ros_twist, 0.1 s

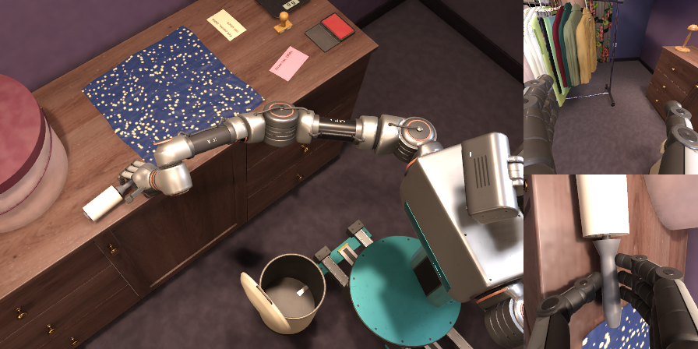R 842 -455 885, 50 -51 -70, 31 -65 69, 14, tips 0 -17 144, 23 13 146, 0 14 146, -23 13 146. L 260 421 1166, 96 4 -26, 4 -100 0, 126, tips 0 76 145, 23 -74 147, 0 -74 147, -23 -74 147. Base. Camera 733 273 2230, -17 -42 -89, -94 34 2

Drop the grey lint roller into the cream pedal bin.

right_twist: {linear: {x: -0.011, y: 0.041, z: 0.137}, angular: {x: -0.04, y: -0.07, z: 0.00}}
right_gripper: {position: 0.000}
right_thumb: {thumb_x: 0.000, thumb_y: 0.000, thumb_z: 0.000}
right_index: {index_x: 0.000, index_y: 0.000, index_z: 0.000}
right_middle: {middle_x: 0.000, middle_y: 0.000, middle_z: 0.000}
right_ring: {ring_x: 0.000, ring_y: 0.000, ring_z: 0.000}
left_twist: {linear: {x: 0.000, y: 0.000, z: 0.000}, angular: {x: 0.00, y: 0.00, z: 0.00}}
left_gripper: {position: 0.126}
left_thumb: {thumb_x: 0.000, thumb_y: 0.000, thumb_z: 0.000}
left_index: {index_x: 0.000, index_y: 0.000, index_z: 0.000}
left_middle: {middle_x: 0.000, middle_y: 0.000, middle_z: 0.000}
left_ring: {ring_x: 0.000, ring_y: 0.000, ring_z: 0.000}
cmd_vel: {linear: {x: 0.000, y: 0.000}, angular: {z: 0.00}}
